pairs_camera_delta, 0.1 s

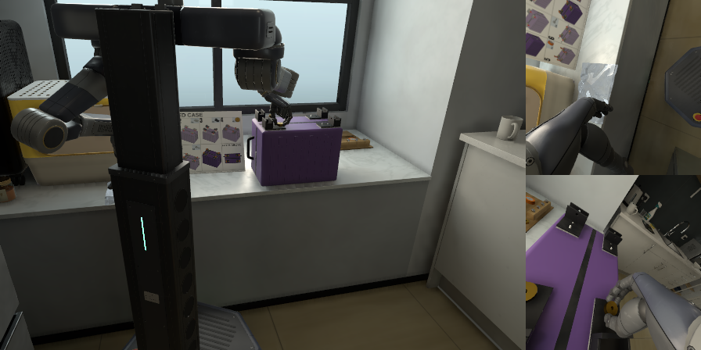R 75 -227 1557, -2 91 41, 99 6 -9, 19, tips 13 29 124, 24 62 125, 6 64 125, -10 43 56, -22 42 51. L -502 42 1280, -40 91 4, -22 -5 -97, 96, tips 15 12 123, 21 -106 124, 4 -106 125, -13 -107 122, -28 -104 102. Base. Camera 1392, 3 -91 -41

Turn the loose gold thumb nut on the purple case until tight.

R: position x=-1 y=+0 z=+2 rotation rx=-0.1 ry=+0.3 rz=+0.3 grip=-15 thumb thumb_x=+6 thumb_y=+16 thumb_z=-5 index index_x=-2 index_y=-9 index_z=-2 middle middle_x=+0 middle_y=-9 middle_z=-3 ring ring_x=+0 ring_y=+0 ring_z=+0 little little_x=+1 little_y=+0 little_z=+0 | L: position x=+0 y=+0 z=+0 rotation rx=+0.0 ry=+0.0 rz=+0.0 | base forward=+0 left=+0 turn_left=+0.0
